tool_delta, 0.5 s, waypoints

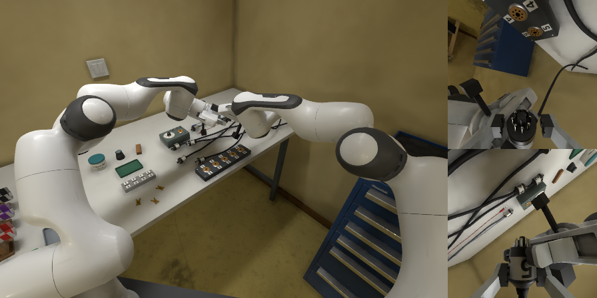R 15 480 860, -72 46 53, -69 -59 -42, 31. L 0 497 860, 91 39 -12, 4 22 97, 45. Camera 1528, 0 61 79, 100 0 0

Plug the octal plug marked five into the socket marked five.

R509491497510501496469 L511506442496508499500
